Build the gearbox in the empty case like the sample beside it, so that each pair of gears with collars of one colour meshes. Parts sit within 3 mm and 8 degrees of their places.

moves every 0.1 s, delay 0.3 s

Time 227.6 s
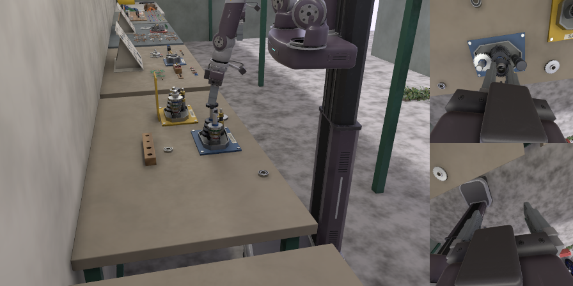C525 R530587736500600500498500600094e551470708 L496622601479598502511500599024e536502592

L501504499
L501504499
L501505499
L501505499
L501505499
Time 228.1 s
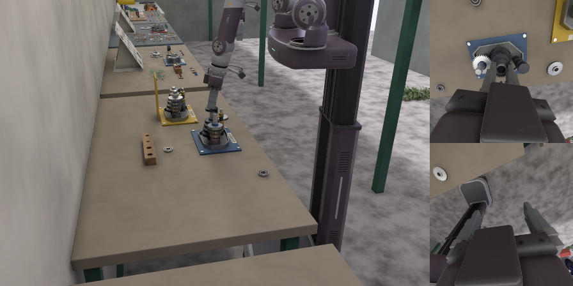C525 R530587736500600500498500600094e551470708 L495626601479598502511500599024e534506592

L501505499
L501505499
L501506499
L501507499
L501508499500500500500
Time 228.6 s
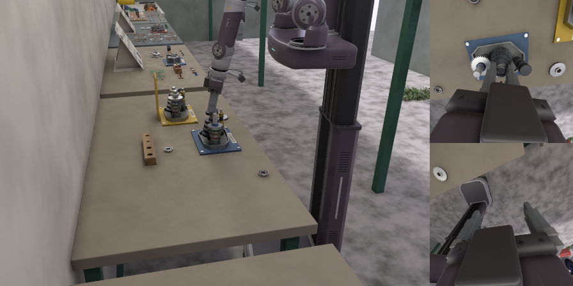C525 R530587736500600500498500600094e551470708 L495630600479598502511500599024e534509592

L501508499
hold
hold
L501500499500500500510
L501500499500500500509
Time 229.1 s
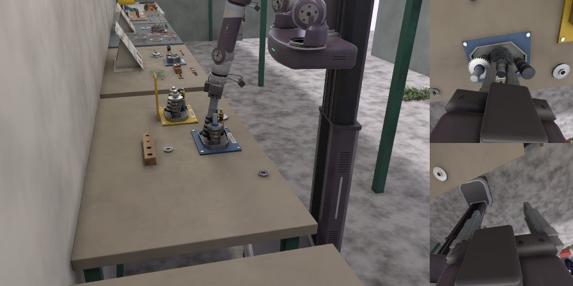C525 R530587736500600500498500600094e551470708 L495634600480598502511500599024e533514592

hold
hold
L501498499
L501492499
L501484500
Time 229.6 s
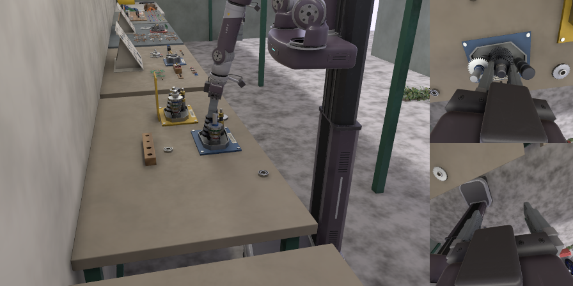C525 R530587736500600500498500600094e551470708 L495634600480598502511500599033e533514592

L501477503
L502475508500501499500
L505481520499502497500
L507491533499503496505
L508501543500504496500
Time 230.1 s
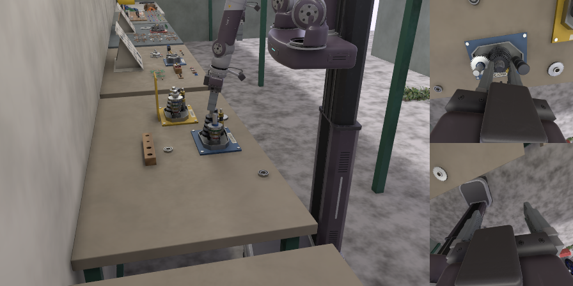C525 R530587736500600500498500600094e551470708 L495626602480598502511500599033e535508592

L509509548500505495500
L509514550499506495500
L510517550500506495500
L510519549500505495500
L510521547500505495500
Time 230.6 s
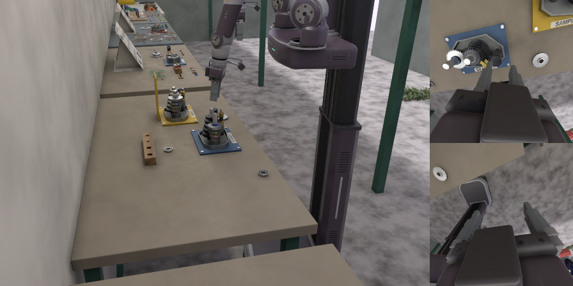C525 R530587736500600500498500600094e551470708 L499625623487599501518501598038e535506604

L509523546500505495500
L509526544500504496500
L508531537500504497500
L506533527500503497500
L504528514
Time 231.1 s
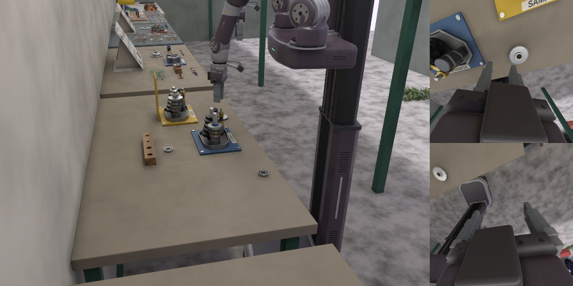C525 R530587736500600500498500600094e551470708 L503637650497600500527501596038e533519622

L502520504
L501510500
hold
L501500499
hold
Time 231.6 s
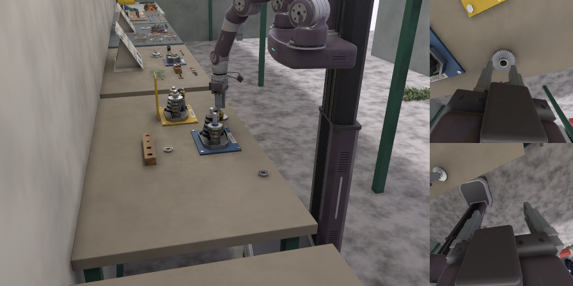C525 R530587736500600500498500600094e551470708 L505651660500600499530501595038e532536631

L501500500
L501503501
L502507503
L502512503
L502515501
L501513500
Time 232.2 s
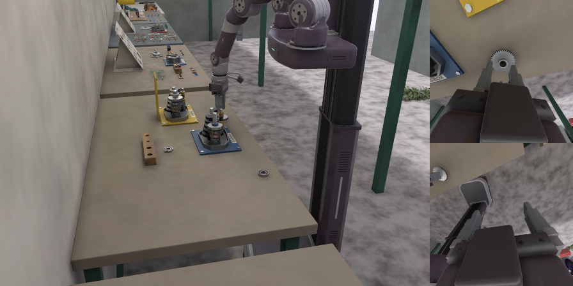C525 R530587736500600500498500600094e551470708 L505652660500600499530501595038e532537631

L501508499
L500503499
L501501499
hold
L501499499501501500462
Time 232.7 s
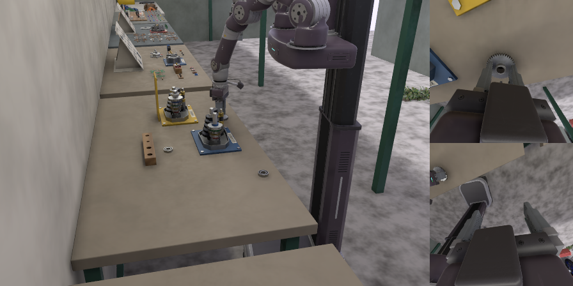C525 R530587736500600500498500600094e551470708 L506659661500600499530501595038e532544632

hold
L501499499500500500500
hold
hold
hold
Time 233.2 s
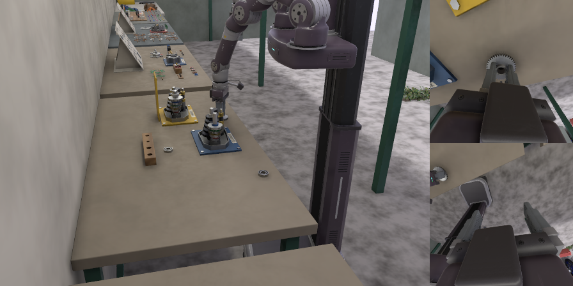C525 R530587736500600500498500600094e551470708 L506659661500600500531500595024e532544632

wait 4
L501491499
L501482499
L501470499
L501460498
L500458494
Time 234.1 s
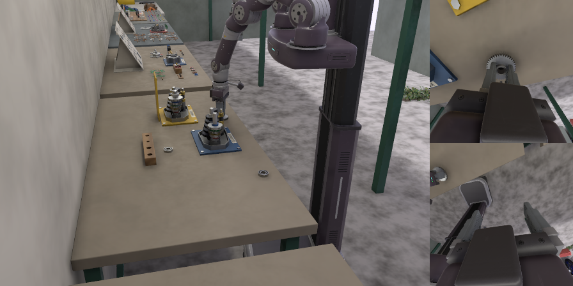C525 R530587736500600500498500600094e551470708 L506658661500600500531500595024e532543632

L500463487
L499468475
L497469464500501500500
L496473457
L496477453499501500500e500476471
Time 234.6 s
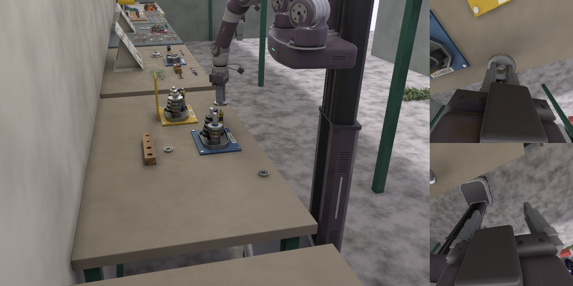C525 R530587736500600500498500600094e551470708 L506640659500600500531500595024e533525629

L497481452499502500500
L497482452
L496483451499501499500
L495485450499501499500
L496487450499502500500
